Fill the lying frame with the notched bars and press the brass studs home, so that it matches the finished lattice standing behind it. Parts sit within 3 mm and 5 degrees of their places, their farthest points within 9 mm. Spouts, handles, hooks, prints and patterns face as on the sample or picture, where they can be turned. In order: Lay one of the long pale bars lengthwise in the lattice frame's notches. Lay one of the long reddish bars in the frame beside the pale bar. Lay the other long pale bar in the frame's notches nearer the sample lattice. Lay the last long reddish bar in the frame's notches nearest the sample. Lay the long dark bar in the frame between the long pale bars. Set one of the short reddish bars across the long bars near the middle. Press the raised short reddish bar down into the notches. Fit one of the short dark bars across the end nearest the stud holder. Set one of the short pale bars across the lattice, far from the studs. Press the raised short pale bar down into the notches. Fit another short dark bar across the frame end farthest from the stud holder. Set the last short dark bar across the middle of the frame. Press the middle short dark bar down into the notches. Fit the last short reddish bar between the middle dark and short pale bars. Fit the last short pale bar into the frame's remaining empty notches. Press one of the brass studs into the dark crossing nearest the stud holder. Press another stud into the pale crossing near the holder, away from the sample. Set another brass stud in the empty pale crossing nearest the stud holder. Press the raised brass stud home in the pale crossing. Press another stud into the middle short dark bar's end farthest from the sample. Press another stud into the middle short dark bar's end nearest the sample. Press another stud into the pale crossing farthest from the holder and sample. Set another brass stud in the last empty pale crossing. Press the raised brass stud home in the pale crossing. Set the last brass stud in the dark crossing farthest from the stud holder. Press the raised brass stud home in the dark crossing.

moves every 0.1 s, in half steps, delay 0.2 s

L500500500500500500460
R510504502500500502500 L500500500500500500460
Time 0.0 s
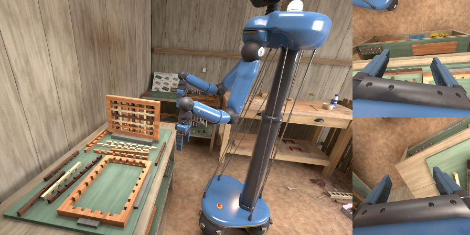C522 R515610578500600500459500409094e590576586 L516626454500600500459500409094e585592486

R524512504499500504500 L500498500500500500460
R543522509500500506500
R564530515499500510500 L502498500500500500460
R582532519499500510500 L502500500500500500460
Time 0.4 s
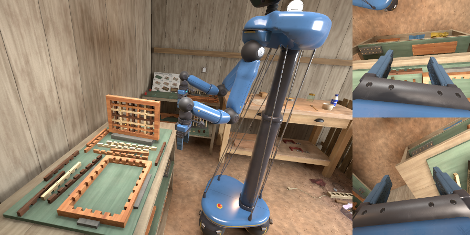C522 R518612578498600500459499409094e593578586 L515626454500600500459500409071e585592486

R594528520498500508500
R598524521499500504500
R600522522
R600520520
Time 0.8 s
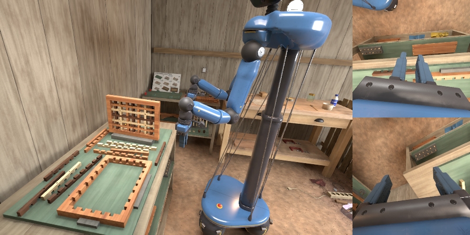C522 R537618582491600499459495409094e613588589 L516626454500600500459500409024e585592486

R600518520
R602516522501500496500
R602516522
R602516520501500496500
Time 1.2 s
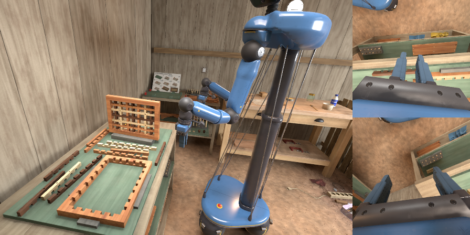C522 R559623587491600499459495409094e636593591 L516626454500600500459500409024e585592486

R602516520501500494500
R600518520
R600520520499500496500
R600522520500500494500
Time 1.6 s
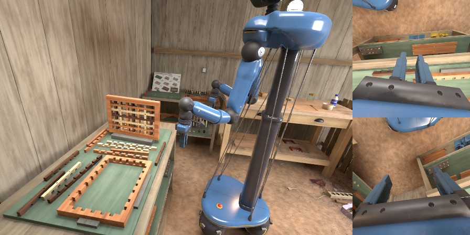C522 R581626592494600500459497409094e658592592 L516626454500600500459500409024e585592486

R600524520501500494500
R596526521
R590526519501500496500
R575522515501500496500
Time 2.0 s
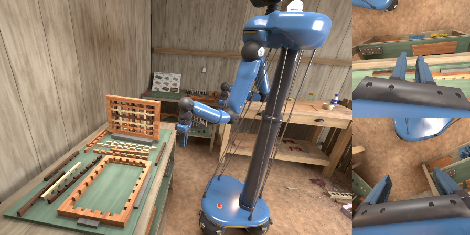C522 R603631596497600500459498409094e681585589 L516626454500600500459500409024e585592486

R553516510501500496500
R530510506
hold
hold
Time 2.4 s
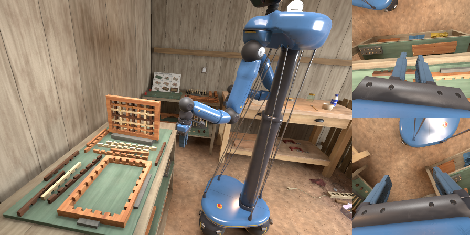C522 R618636599500600500459500409094e695577579 L516626454500600500459500409024e585592486

hold
hold
B502503498
B507511493
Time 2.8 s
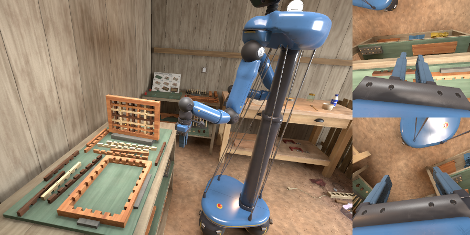C522 R618636599500600500459500409094e695576578 L516626454500600500459500409024e585592486

B514522485
B521532478
B527541473
B532547469
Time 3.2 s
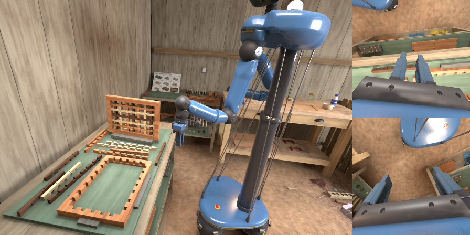C522 R615636596499600500457499410094e692576573 L508625455499600500456499410024e579592485

B535551466
B535552464
B534550464
B532547467
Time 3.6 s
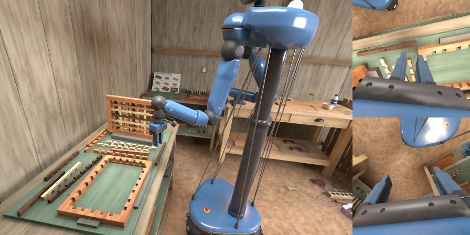C522 R600636586500600500449500414094e674576556 L482626454500600500449500414024e554592478

B529542471
B524535476
B517526481
B510516489
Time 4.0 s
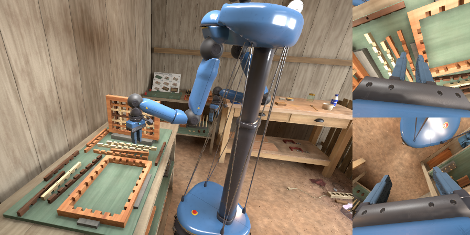C522 R582636576500600500440500420094e655576539 L449626458500600500440500420024e527592474

hold
hold
hold
hold
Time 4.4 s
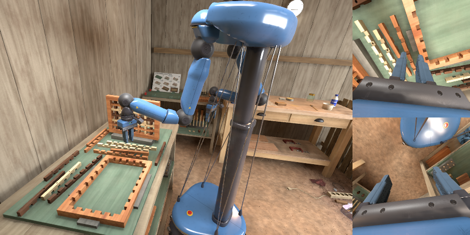C522 R577636574500600500438500422094e647576534 L441627460501600500438500422024e516592473

hold
hold
hold
hold
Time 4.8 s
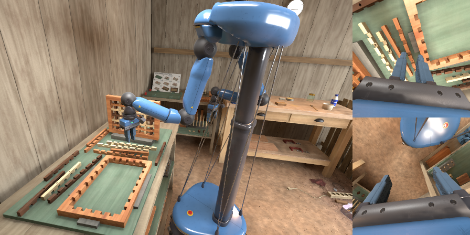C522 R578636574500600500438500422094e647576534 L443626460500600500438500422024e517592474

hold
hold
L498502512500496500500
L490508524500490500500
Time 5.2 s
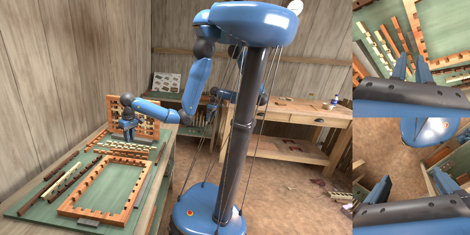C522 R578636574500600500438500422094e647576534 L442626460500600500438500422024e517592473

L482514542500482500500
L480520558500476500500
L478528568500472500500
L476534574500468500500
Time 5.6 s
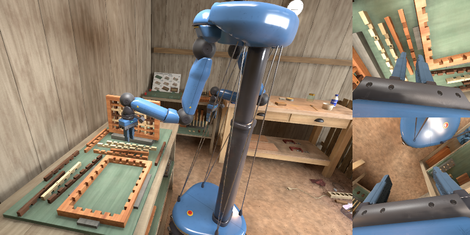C522 R578636574500600500438500422094e647576534 L440628467500600500446500416024e516592474

L476538578500468502500
L476542576500470502500
L476544568502472500500
L480542558502474500500
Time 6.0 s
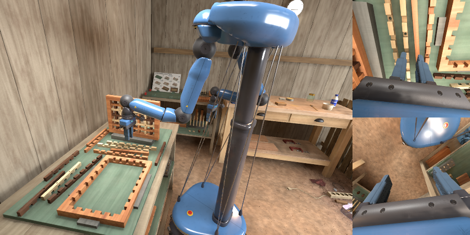C522 R578636574500600500438500422094e647576534 L435636483500600499467499406024e513591477

L484534544502480502500
L492522528500488502500
L496510514
hold
